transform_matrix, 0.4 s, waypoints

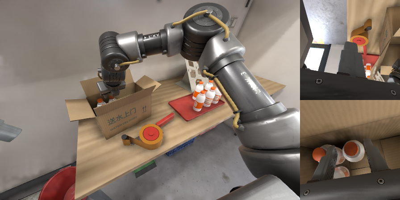R 617 37 161, 57 20 -80, 33 -94 -1, 47. L 320 192 299, -1 -50 -87, 100 -1 -1, 0. Base. Head -17 38. Camera 134 -25 465, 75 -23 -61, -30 -96 0
right matrix: 0.753 0.329 0.569 0.617 0.258 -0.944 0.204 0.037 0.605 -0.007 -0.796 0.161; gripper: 0.047
left matrix: 0.008 1.000 -0.011 0.320 0.866 -0.013 -0.500 0.192 -0.500 -0.006 -0.866 0.299; gripper: 0.000
base: 0.000 0.000 0.000
head: -0.300 0.659

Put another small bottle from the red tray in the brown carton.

right matrix: 0.753 0.331 0.569 0.619 0.260 -0.944 0.204 0.025 0.604 -0.006 -0.797 0.278; gripper: 0.056
left matrix: 0.009 1.000 -0.010 0.319 0.866 -0.013 -0.500 0.192 -0.500 -0.005 -0.866 0.299
